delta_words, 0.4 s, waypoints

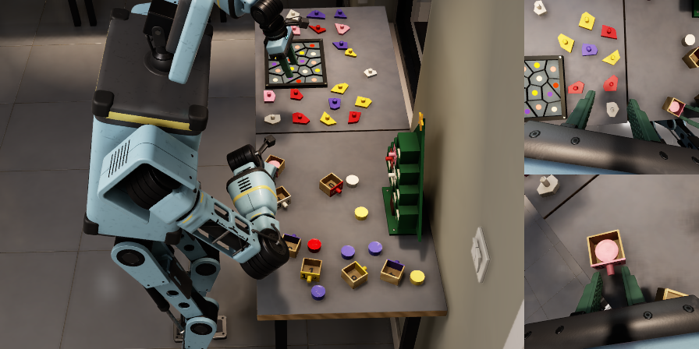R -32 1615 1475, 27 82 50, 88 1 -48, 30. L 48 1437 1741, 33 94 -9, -25 0 -97, 51. Base. Camera 1639, -2 74 67, 100 3 0

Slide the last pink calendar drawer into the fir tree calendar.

R right 2 down 5 away 3 tipaway 0 close 23 L right 0
